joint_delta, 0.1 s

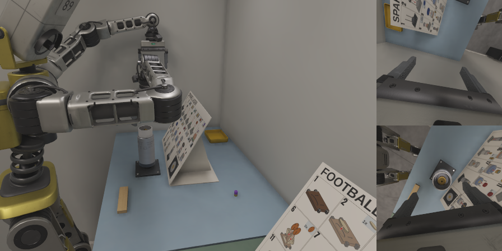R joints 90 22 -76 101 -81 97 -35, 386 -18 1090, -8 12 -99, 90 44 -2, 110. L joints 129 26 -128 49 -52 100 -91, 547 281 1242, 0 0 -100, -96 27 0, 110. Torso joints 471. Base. Camera 87 -863 1397, 47 81 -35, 87 -50 1

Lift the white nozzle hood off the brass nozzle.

R544462452488495495543500 L499498500494500503498500 T497 B500500500
